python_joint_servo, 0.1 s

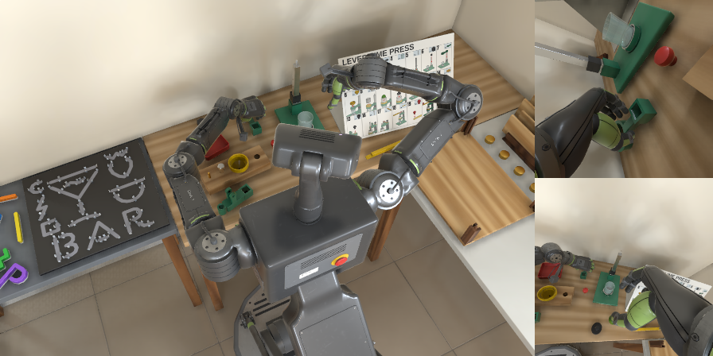R joints 131 68 -77 131 99 -101 88, 340 -233 360, 10 25 -96, 94 -34 1, 48, tips 15 15 124, 24 78 126, 6 78 125, -10 41 67, -21 39 59. L joints 78 3 -87 54 88 -40 -53, 629 -100 35, 46 0 -89, -1 100 0, 34, tips 15 -22 124, 21 -71 125, 4 -71 125, -12 -72 122, -28 -74 109. Torso joints 334. Base. Camera -429 274 1309, 52 -21 -83, -41 -91 -3
right.servo_j([2.290, 1.187, -1.338, 2.279, 1.732, -1.760, 1.543])
right.gripper.move(0.048)
right.move_thumb(0.015, 0.015, 0.124)
right.move_index(0.024, 0.078, 0.126)
right.move_middle(0.006, 0.078, 0.125)
right.move_ring(-0.010, 0.041, 0.067)
right.move_little(-0.021, 0.039, 0.059)
left.servo_j([1.363, 0.060, -1.522, 0.940, 1.528, -0.703, -0.917])
left.gripper.move(0.034)
left.move_thumb(0.015, -0.022, 0.124)
left.move_index(0.021, -0.071, 0.125)
left.move_middle(0.004, -0.071, 0.125)
left.move_ring(-0.012, -0.072, 0.122)
left.move_little(-0.028, -0.074, 0.109)
torso.move(0.334)
base.move(0.000, 0.000, 0.000)

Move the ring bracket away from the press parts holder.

right.servo_j([2.291, 1.187, -1.338, 2.280, 1.733, -1.760, 1.543])
right.move_index(0.024, 0.078, 0.125)
right.move_ring(-0.010, 0.041, 0.066)
right.move_little(-0.021, 0.039, 0.060)
left.servo_j([1.335, 0.031, -1.502, 0.863, 1.550, -0.699, -0.992])
